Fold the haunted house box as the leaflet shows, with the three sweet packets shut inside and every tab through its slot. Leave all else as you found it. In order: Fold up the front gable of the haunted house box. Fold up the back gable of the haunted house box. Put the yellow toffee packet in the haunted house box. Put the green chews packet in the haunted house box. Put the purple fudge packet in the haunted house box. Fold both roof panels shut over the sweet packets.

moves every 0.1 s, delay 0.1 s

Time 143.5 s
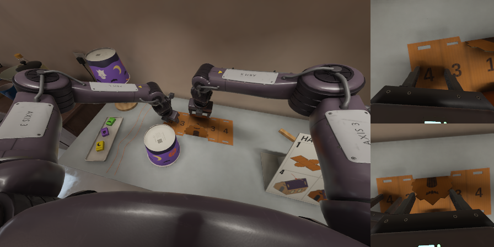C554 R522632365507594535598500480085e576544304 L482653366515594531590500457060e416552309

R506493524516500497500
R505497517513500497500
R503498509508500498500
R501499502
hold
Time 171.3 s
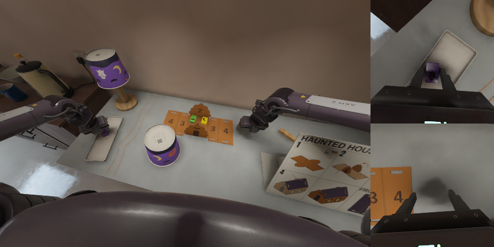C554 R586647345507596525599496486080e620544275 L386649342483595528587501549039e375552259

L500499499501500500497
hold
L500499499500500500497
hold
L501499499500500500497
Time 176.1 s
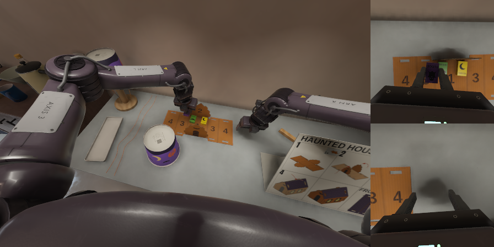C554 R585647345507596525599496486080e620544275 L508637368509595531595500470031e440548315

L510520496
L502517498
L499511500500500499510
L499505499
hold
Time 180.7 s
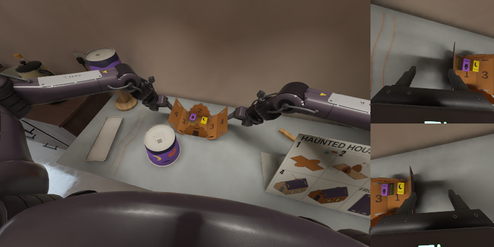C554 R565627349485589544595525482080e625542268 L476627367530589535595475481080e398546297

R471492506497499511500 L529492493493501491500
R469495506497498510500 L530495493493501492500
R472501506499498508500 L527502493495501493500
R478509504500499505500 L521509495498501495500
R487518502500500503500 L512519496
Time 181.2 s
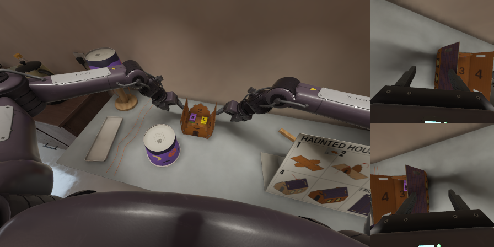C554 R551626352470587540590539483080e622543272 L489627364543587525590461482080e402548301

R494527500 L505527497500500499500
R498532499e495511508 L502531498
R498530499e495511509 L502530499e507511504
R498522499e494508509 L502522499
R497514499 L502513498
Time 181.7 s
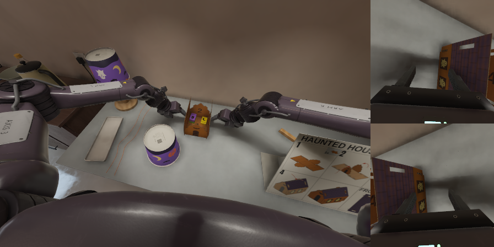C554 R548641352468586539590541482080e619549276 L492641363544586525590459482080e405555303

R497507499 L502507498
R497502500 L503503499
R496499501 L504500499
R496499500 L504500498
hold
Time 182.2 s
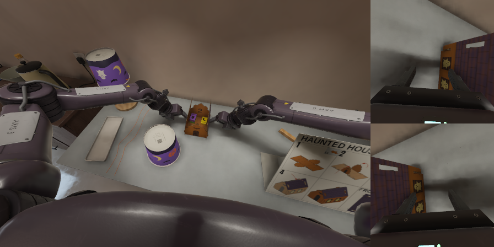C554 R546644353469586540590541482079e618550279 L494644363544586525590459482080e407556304

hold
hold
R501495499 L499496499
R504489499 L496489500
R504477499 L496477500
R501468498 L498468499
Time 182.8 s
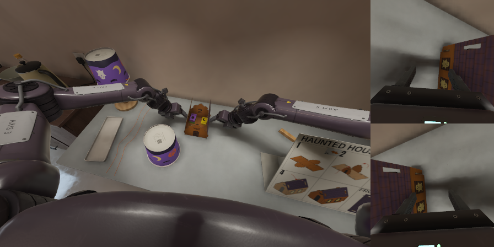C554 R547641352469586539590541482080e618549277 L493641363544586525590459482080e406555303

R495468499 L503467497
R491474501 L508473497
R487485502 L513485497
R485495503 L515496497
R484503503 L516503496
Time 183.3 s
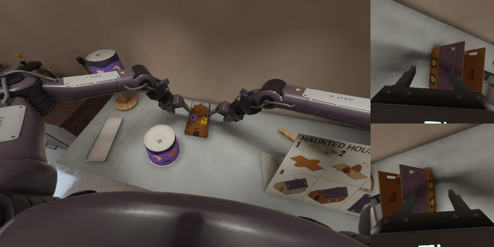C554 R543628353469586540590541482080e618544277 L497628362544586525590459482080e406550303

R485506502 L515506496
R488506501 L511507496
R490506501 L508506497
R493505501 L506505497
R494503500e494498506 L505503498
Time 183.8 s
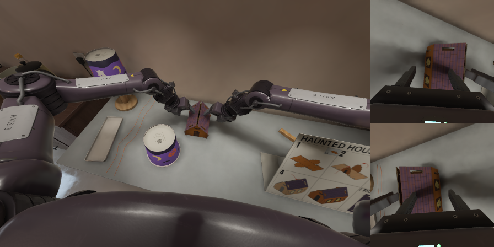C554 R537632355469586540590541482080e614546282 L503632361544586525590459482080e410552306

Re495498505 L504502498e506499503
hold
hold
hold
R507496493500500498500 L491495497501500502500
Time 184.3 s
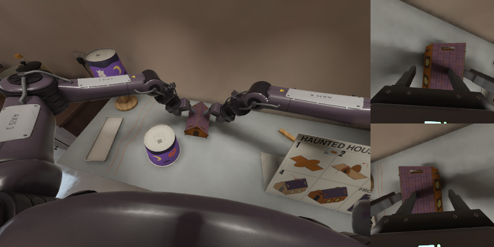C554 R536632355469586540590541482079e613546283 L504633361544586525590459483080e411552307

R519491487500500495531 L478490496502500504530
R532484481500500492500 L463483495503500507500
R539479475500500491500 L454479493503500509500
R541477474500501491500 L452477493503499509500
R540479476499501491500 L454479494503499508500
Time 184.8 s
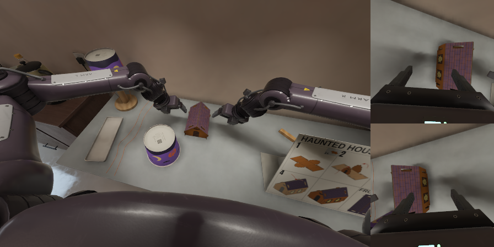C554 R551625346479589540594530482098e620542275 L487625359534589529594470481105e403547301

R532484481499500492500 L463484496503500507500
R522489487500500495500e506494485 L474489497502500505500e490491490
R512494493500500497500 L487494498
L496498499
hold
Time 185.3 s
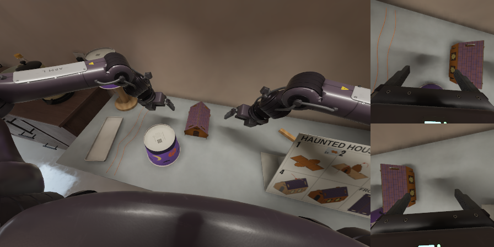C554 R564618339488591540596521482110e626538264 L473618357526591532596479481110e394542293

hold
hold
hold
L501499499
R499499499 L501499499
hold
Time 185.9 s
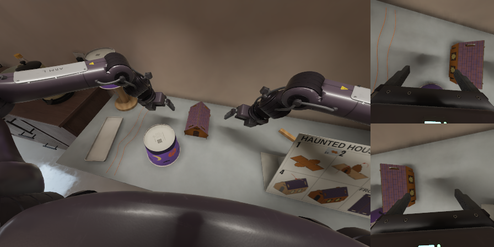C554 R563618339488591540596521482110e626538264 L473618357526591532596479481110e394542293

hold
R500499499
hold
hold
hold
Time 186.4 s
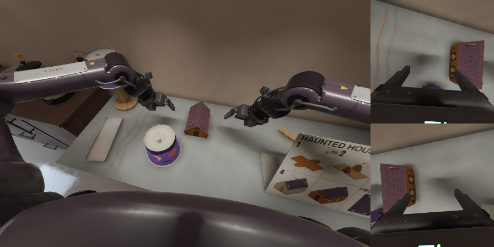C554 R563618339488591540596521482110e626538264 L473618357526591532596479481110e394542293

hold
hold
hold
hold
hold
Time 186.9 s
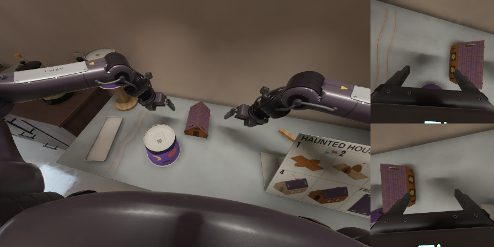C554 R563618339488591540596521482110e626538264 L473618357526591532596479481110e394542293

done
